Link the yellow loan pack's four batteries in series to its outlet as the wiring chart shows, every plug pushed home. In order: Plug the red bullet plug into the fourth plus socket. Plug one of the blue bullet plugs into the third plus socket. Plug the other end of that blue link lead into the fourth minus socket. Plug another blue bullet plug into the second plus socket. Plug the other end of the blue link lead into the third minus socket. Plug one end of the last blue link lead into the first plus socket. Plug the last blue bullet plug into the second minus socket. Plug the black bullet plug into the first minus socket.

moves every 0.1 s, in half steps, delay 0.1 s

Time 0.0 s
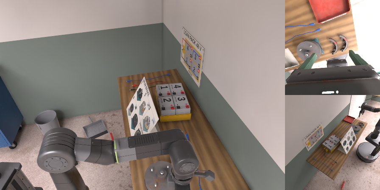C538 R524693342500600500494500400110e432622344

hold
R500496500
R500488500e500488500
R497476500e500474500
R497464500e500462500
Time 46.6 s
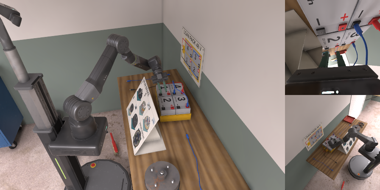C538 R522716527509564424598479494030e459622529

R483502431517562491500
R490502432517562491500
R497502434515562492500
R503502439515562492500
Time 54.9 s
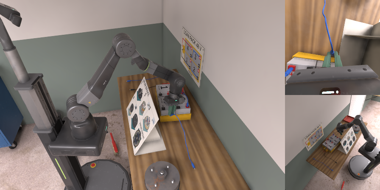C538 R529722487487597478411479459011e466604492

R467468532467484491500
R480478530467484491500
R497494533464484491500
R514508535464486491500
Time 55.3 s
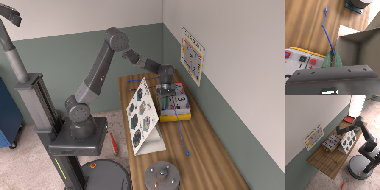C538 R523716494497589454415474455011e460604502

R532520539466490487500
R542524540470496482500
R539512537478504477500
R533494532488512469500
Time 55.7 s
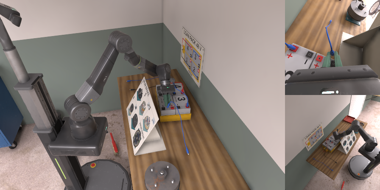C538 R531721503509575434414472457011e465615514

R523480522498516468500
R516480515503516470500
R510492510506514476500
R506506505507512481500
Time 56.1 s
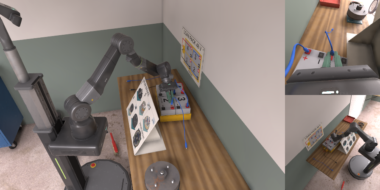C538 R536718508517571432405493469011e465616516

R501518501505506489500
R497524500503502494500
R497516500
R499506499
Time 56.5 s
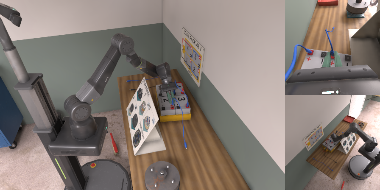C538 R536722508519571433404499472011e466618517

hold
hold
R497498497
hold
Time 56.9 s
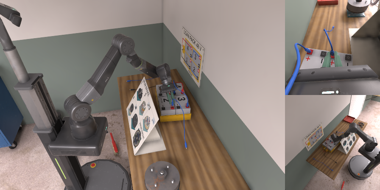C538 R536722508519571433404499472011e466618517

hold
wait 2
R497498497
R498498496
hold
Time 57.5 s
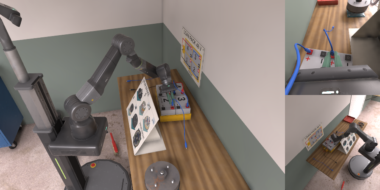C538 R536722508519571433404499472011e466618517

hold
hold
hold
R496504499
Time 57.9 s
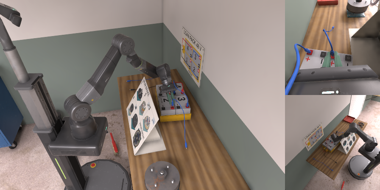C538 R536722508519571433404499472011e466618517

R497510500
R499514499
R499514499
R497514497
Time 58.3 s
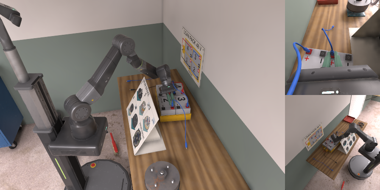C538 R536725508519571432404499472011e467619517

R499516499
R499518499
R499520499
hold
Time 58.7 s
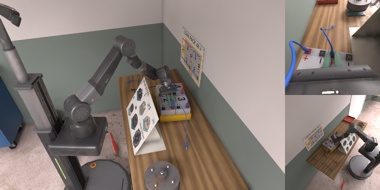C538 R536727508520570432404499472011e468621518

hold
R497504497
R497500497
R497498497
